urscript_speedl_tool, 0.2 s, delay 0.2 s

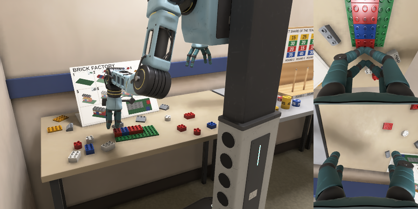R 221 253 1307, 0 100 0, -84 0 -55, 112, tips 19 -66 131, 19 66 131, -19 66 131, -19 -66 131. L -199 453 969, -12 99 -4, 31 0 -95, 0, tips 18 3 130, 19 -8 130, -19 -5 131, -19 5 131. Base. Camera 510, -1 35 94, 100 2 0

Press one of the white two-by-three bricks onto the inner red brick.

speedl(in_tool([0.000, 0.000, 0.000, 0.00, 0.00, 0.00]), a=5) # right
rq_move(0) # right
set_thumb([0.000, 0.000, 0.000]) # right
set_index([0.000, 0.000, 0.000]) # right
set_middle([0.000, 0.000, 0.000]) # right
set_ring([0.000, 0.000, 0.000]) # right
speedl(in_tool([-0.047, 0.068, -0.042, -0.13, 0.03, -1.05]), a=5) # left
rq_move(125) # left
set_thumb([0.000, 0.036, 0.000]) # left
set_index([0.000, -0.038, -0.001]) # left
set_middle([0.000, -0.052, -0.003]) # left
set_ring([0.000, 0.054, -0.001]) # left
set_base([0.000, 0.000, 0.00])
